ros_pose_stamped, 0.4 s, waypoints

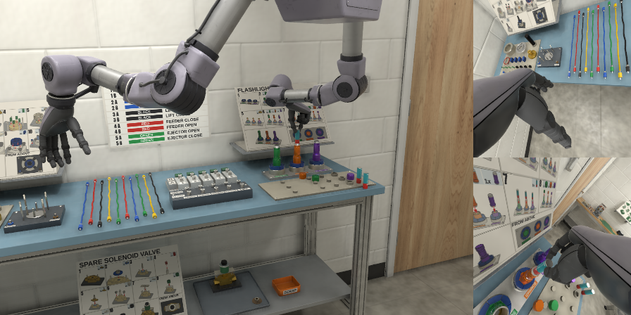R 344 -467 1056, 0 -2 -100, -34 -94 2, 5, tips 14 33 124, 22 61 125, 5 45 63, -12 42 56, -28 40 51. L 492 451 1140, -37 -5 -93, -93 -7 37, 96, tips 15 12 123, 26 -105 124, 5 -106 125, -16 -106 122, -40 -102 103. Base. Camera -441 945 1402, 60 -75 -28, -79 -61 -3
right_pose: {position: {x: 0.3445, y: -0.4667, z: 1.0557}, orientation: {x: 0.985, y: -0.171, z: 0.001, w: 0.009}}
right_gripper: {position: 0.0047}
right_thumb: {thumb_x: 0.0144, thumb_y: 0.0329, thumb_z: 0.1242}
right_index: {index_x: 0.0216, index_y: 0.0606, index_z: 0.1253}
right_middle: {middle_x: 0.0050, middle_y: 0.0447, middle_z: 0.0630}
right_ring: {ring_x: -0.0117, ring_y: 0.0422, ring_z: 0.0559}
right_little: {little_x: -0.0277, little_y: 0.0398, little_z: 0.0514}
left_pose: {position: {x: 0.4916, y: 0.4510, z: 1.1404}, orientation: {x: 0.723, y: -0.665, z: -0.121, w: 0.144}}
left_gripper: {position: 0.0960}
left_thumb: {thumb_x: 0.0150, thumb_y: 0.0120, thumb_z: 0.1231}
left_index: {index_x: 0.0259, index_y: -0.1054, index_z: 0.1244}
left_middle: {middle_x: 0.0050, middle_y: -0.1062, middle_z: 0.1253}
left_ring: {ring_x: -0.0161, ring_y: -0.1063, ring_z: 0.1217}
left_little: {little_x: -0.0397, little_y: -0.1020, little_z: 0.1032}
base: {forward: 0.0000, left: 0.0000, turn_left: 0.000}

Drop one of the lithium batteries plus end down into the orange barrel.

right_pose: {position: {x: 0.3446, y: -0.4667, z: 1.0274}, orientation: {x: 0.985, y: -0.171, z: 0.000, w: 0.004}}
right_gripper: {position: 0.0000}
right_thumb: {thumb_x: 0.0160, thumb_y: 0.0417, thumb_z: 0.1216}
right_index: {index_x: 0.0206, index_y: 0.0522, index_z: 0.1226}
right_ring: {ring_x: -0.0116, ring_y: 0.0422, ring_z: 0.0558}
right_little: {little_x: -0.0272, little_y: 0.0388, little_z: 0.0526}
left_pose: {position: {x: 0.4916, y: 0.4513, z: 1.1407}, orientation: {x: 0.722, y: -0.666, z: -0.120, w: 0.142}}
base: {forward: 0.0000, left: 0.0001, turn_left: 0.000}
